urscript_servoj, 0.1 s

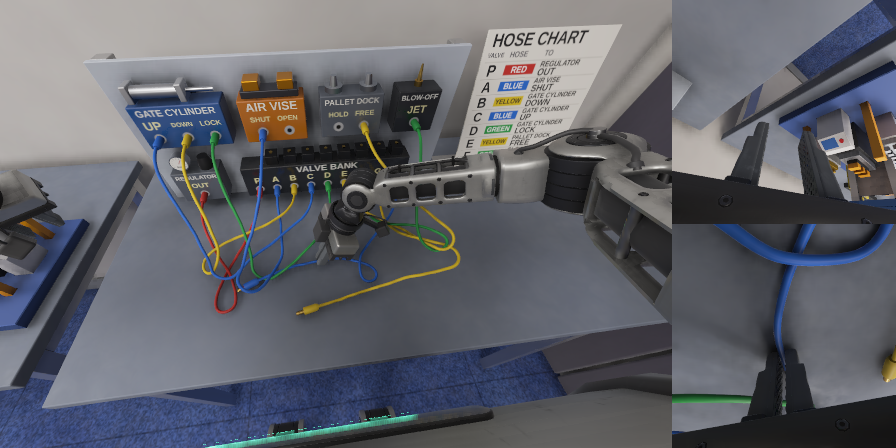R joints 72 26 -103 92 85 -51 -33, 409 -13 15, -5 37 -93, -99 -13 0, 5. L joints 83 86 -91 117 58 -72 72, 430 450 180, 41 29 -87, -57 82 0, 30. Torso joints 467. Base. Head -7 52. Camera 115 -9 513, 61 -8 -79, -12 -99 0
servoj([1.2626, 0.4594, -1.8030, 1.6005, 1.4891, -0.8898, -0.5796]) # right
rq_move(244) # right
servoj([1.4450, 1.5089, -1.5797, 2.0347, 1.0053, -1.2582, 1.2488]) # left
rq_move(184) # left
set_torso([0.467])
set_base([0.000, 0.000, 0.0000])
set_head([-0.1222, 0.9068])

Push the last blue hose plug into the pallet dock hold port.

servoj([1.2689, 0.4763, -1.8032, 1.6247, 1.4804, -0.8902, -0.5561]) # right
rq_move(249) # right
set_base([0.000, 0.000, 0.0004])
set_head([-0.1228, 0.9039])
